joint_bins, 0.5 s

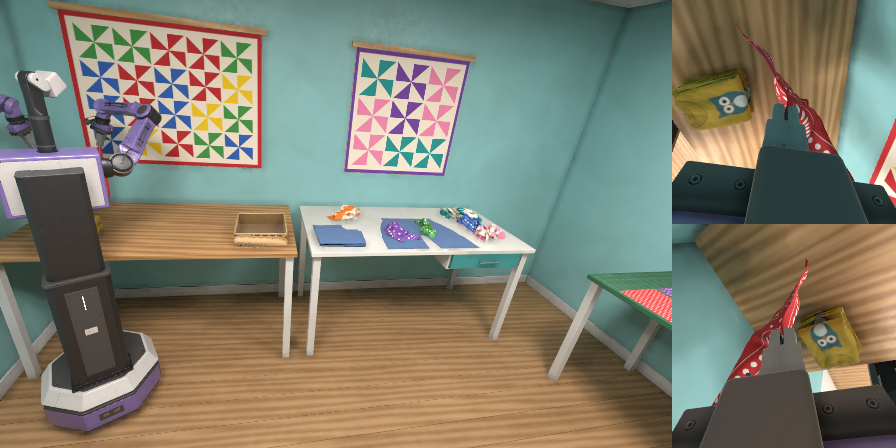R joints 154 38 37 93 -16 -83 99, 538 -210 457, 21 22 -95, -67 -67 -31, 2. L joints 135 29 66 89 99 89 -109, 538 73 458, 21 -22 -95, 67 -67 30, 2. Torso joints 832. Base. Camera -1706 -70 881, 70 -60 -39, -62 -78 9

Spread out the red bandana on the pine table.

130 133 125 128 128 125 125 0 128 128 128 128 128 128 128 0 128 128 128 128
